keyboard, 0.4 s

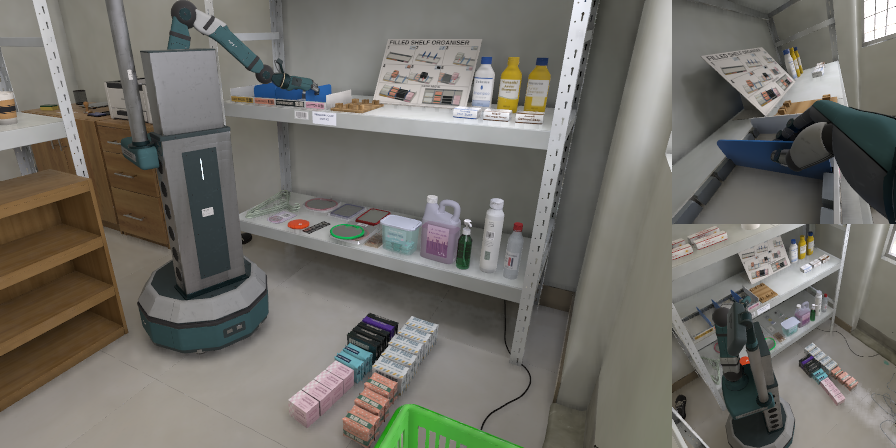R -97 250 2018, 46 49 75, 87 -5 -50, 0, tips 14 38 124, 23 53 125, 6 52 125. Base. Camera 1253, 0 40 92, 100 1 0

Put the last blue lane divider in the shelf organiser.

> z30 thumb 2 -19 0 index 1 17 0 middle 0 21 0
